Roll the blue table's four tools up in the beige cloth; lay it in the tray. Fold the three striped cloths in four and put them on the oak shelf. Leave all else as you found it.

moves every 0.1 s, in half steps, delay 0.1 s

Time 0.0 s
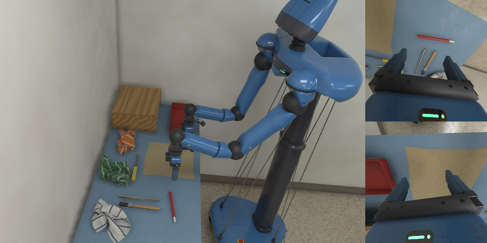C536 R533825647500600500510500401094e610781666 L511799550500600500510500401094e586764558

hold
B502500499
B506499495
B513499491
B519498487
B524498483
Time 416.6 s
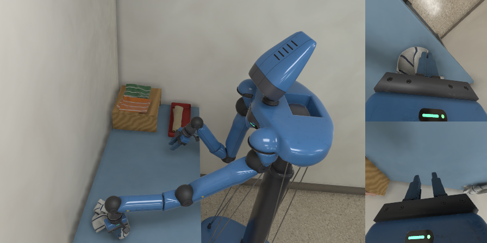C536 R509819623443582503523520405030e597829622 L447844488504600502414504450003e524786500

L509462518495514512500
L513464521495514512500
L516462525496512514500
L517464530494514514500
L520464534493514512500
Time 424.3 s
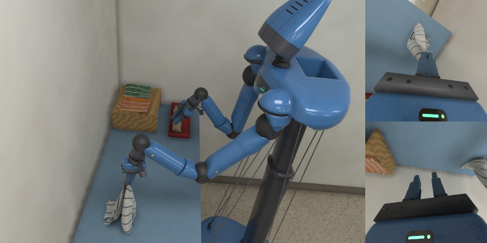C536 R509772623443582503523520405030e597782622 L458775506477597494406476475002e540759512

hold
hold
R501512504503494497500 L508484514500504508500
R504526507509486495500 L516470527498506515500
R507530510509484495500 L520466532498506515500
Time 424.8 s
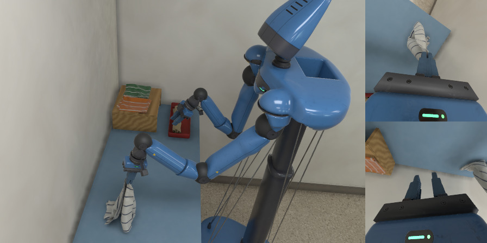C536 R509774624444583503526521406030e597782622 L459773508473596494407472477002e541760512

R507528510509484495500 L518466534498508515500
R505528509509484495500 L518466532499508517500
R504530507508484493500 L517470530499508517500
R504530507510484493500 L518470532498508515500
R504530507511484495500 L520472532498506515500
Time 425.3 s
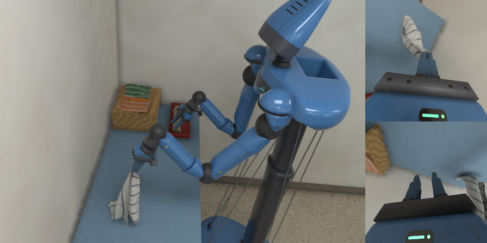C536 R510783626449586502544528415030e603782622 L465763518457590495411456485002e548765517

R504530507509484495500 L520472534498506515500
R506530507509484495500 L520474534498508515500
R506528505509484495500 L520476534498508515500
R506530505508484493500 L520478534500508515500
R504532505508486493500 L521480536500506515500
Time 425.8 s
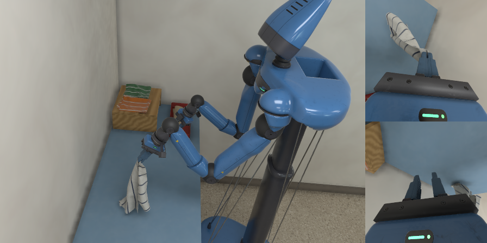C536 R511791628452588502557532424030e606782622 L470756526445583497417445491002e553768521

R503530503507486494500 L521480536500506513500
R503530503507486494500 L523482535499504511500
R504530505507486494500 L525482534499504511500
R504532505507486494500 L525482536499506511500
R505532503507484494500 L523482537499506511500
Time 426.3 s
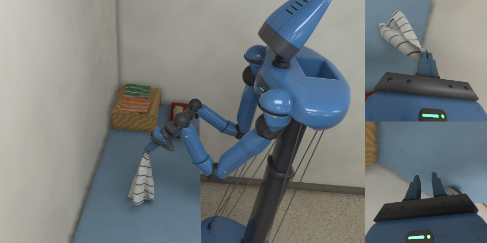C536 R512800629458591502568533435030e608782622 L476751536436576499424436495002e559771525

R505532503507484494500 L523484537499506511500
R505532503506486492500 L525484534499504511500
R505532503504486493500 L525484536500504513500
R503532503505486494500 L524486539500506513500
R503532503507486494500 L526488538499506511500
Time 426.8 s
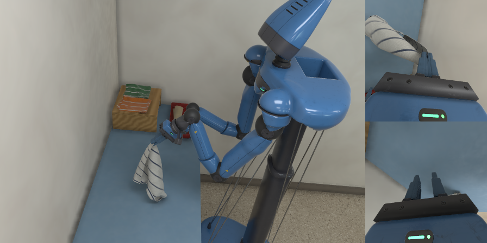C536 R513809630463593501579532448030e609782622 L483747546427569502431428499002e564774529

R502530501507486494500 L526488538499504511500
R502532501507484494500 L526490538499504511500
R502530501507486494500 L525492536499506511500
R502518501503492497500 L515494523
hold
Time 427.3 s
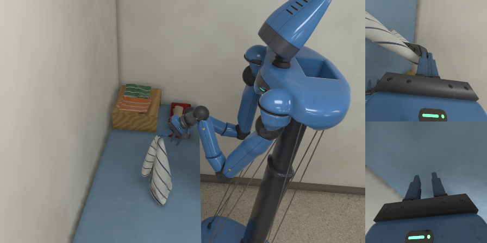C536 R514818630469595502587530461030e609782622 L490744557421561504439421503002e572776532

hold
hold
hold
hold
hold
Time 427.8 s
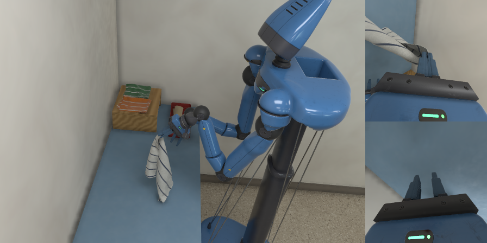C536 R514818630469595502587530461030e609782622 L490744557421562505438421503002e572776532

hold
hold
hold
hold
hold
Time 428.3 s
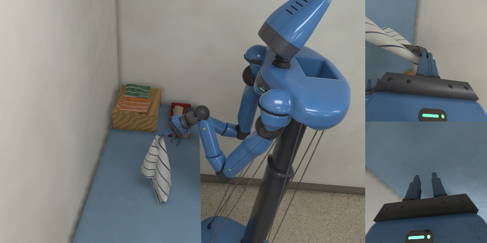C536 R514818630469595502587530461030e609782622 L490744557421562505438421503002e572776532

hold
hold
hold
hold
hold
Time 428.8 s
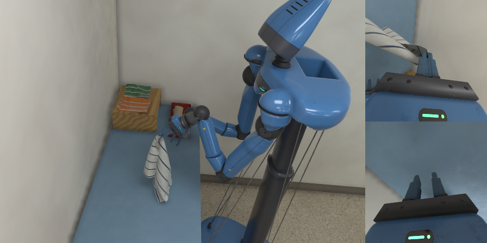C536 R514818630469595502587530461030e609782622 L490744557421562505438421503002e572776532

hold
hold
hold
hold
hold
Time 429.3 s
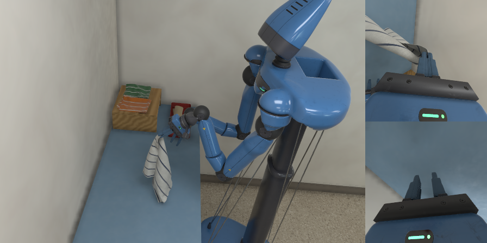C536 R514818630469595502587530461030e609782622 L490744557421562505438421503002e572776532

hold
hold
hold
hold
hold
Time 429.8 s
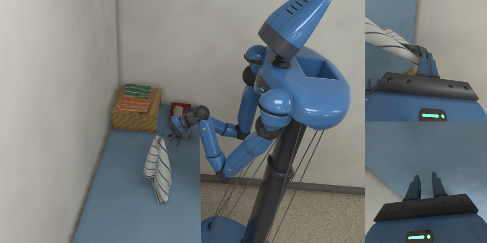C536 R514818630469595502587530461030e609782622 L490744557421562505438421503002e572776532

hold
hold
hold
hold
hold
hold
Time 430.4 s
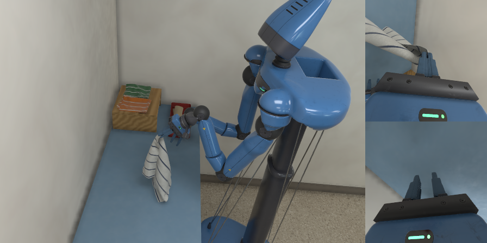C536 R514818630469595502587530461030e609782622 L490744557421562505438421503002e572776532

hold
hold
hold
hold
hold
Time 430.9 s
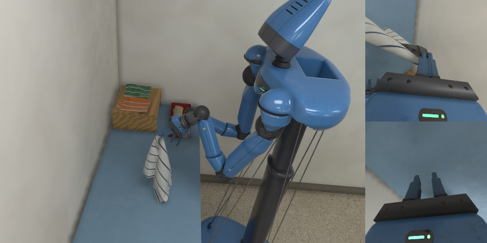C536 R514818630469595502587530461030e609782622 L490744557421562505438421503002e572776532

hold
hold
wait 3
L500518500
L499536498
L497538497499500502500
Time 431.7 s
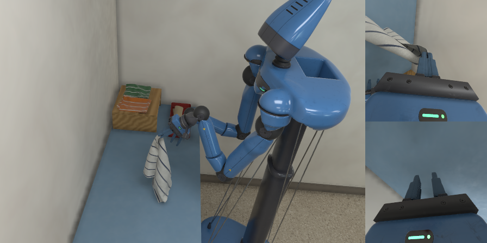C536 R514818630469595502587530461030e609782622 L490746557422562505438421503002e573776531

L495536497
L495536497
L493534496
L488530493
L485528490
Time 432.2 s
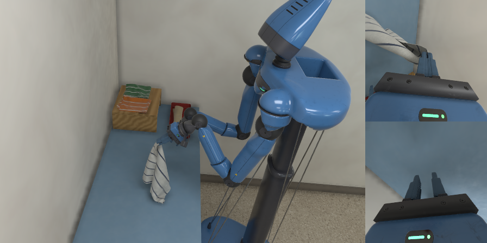C536 R514818630469595502587530461030e609782622 L488756556421561504439421503002e581780526

L478528488501500498500
L472528483
L470526482
L470524482
L472524483499500498500
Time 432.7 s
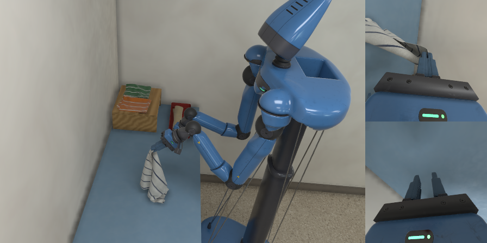C536 R514818630469595502587530461030e609782622 L481765551422562505438422503002e582780523

L472526483
L472526483499500498500
L470526484499500498500
L470526482499500498500
L470526482499500498500
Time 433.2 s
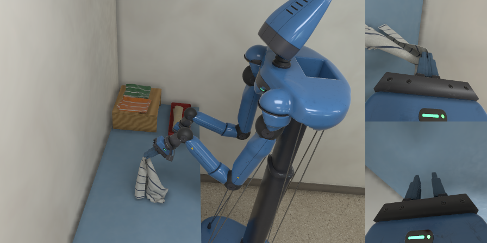C536 R514818630469595502587530461030e609782622 L472773547423564504436423503002e580780522

L470526482499500496500
L470524482
L472524483499500498500
L473524485501500498500
L473524485
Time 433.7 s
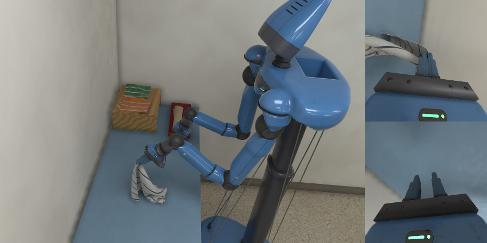C536 R514818630469595502587530461030e609782622 L465779542425566504434425504002e576779521

L473524485499500498500
L475524485499500498500
L475522485499500498500
L475522486499500498500
L475524486499500496500
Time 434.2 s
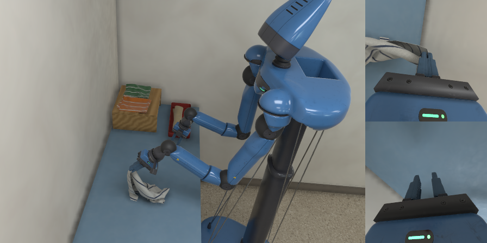C536 R514818630469595502587530461030e609782622 L456787538427568504432427503002e571777520

L475522486
L475520486499500498500
L478522488501500498500
L480520489501500498500
L488512493
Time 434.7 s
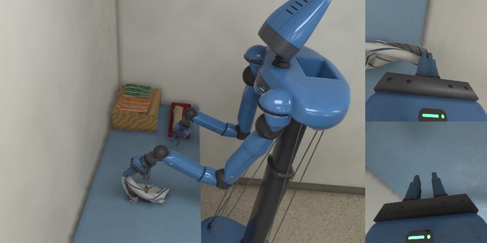C536 R514818630469595502587530461030e609782622 L449793534429570504430429503002e567776520

L497502497
hold
hold
hold
L500500500
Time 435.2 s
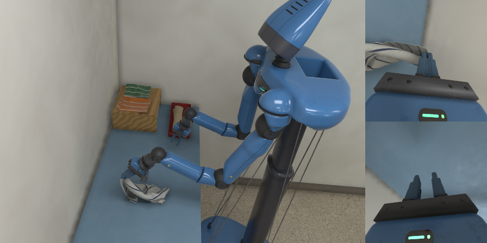C536 R514818630469595502587530461030e609782622 L448794533429570504430429503002e566775520

hold
hold
hold
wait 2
R485506471498504494500
R470514442499506488500
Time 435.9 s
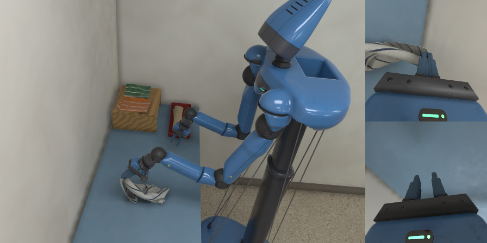C536 R513818628470595502587528460030e607782622 L449794533429570504430429503002e566775520

R466518433498508486500
R468520434496508487500
R469520436497508488500
R471520438497508488500
R472520441497508488500
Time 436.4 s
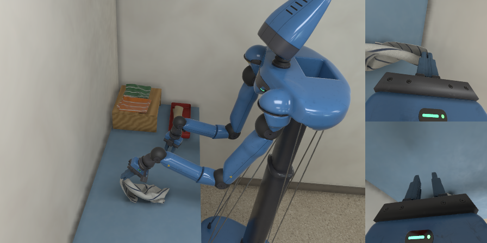C536 R504824610483598501587516452030e592781620 L448794533429570504430429503002e566775520

R473520443497508488500
R475520443497508488500
R475522443497508488500
R475522443497506490500
R475522443498504492500
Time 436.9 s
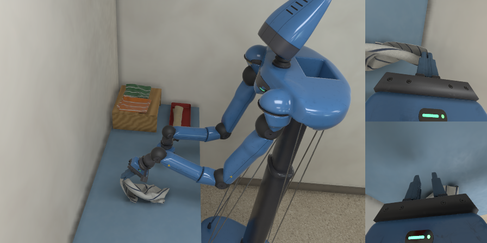C536 R497830595493600500584506446030e580778616 L448794533429570504430429503002e566775520

R476524440498504492500
R476526440498504494500
R477526444496504495500
R480526452496504495500
R483524463498504494500
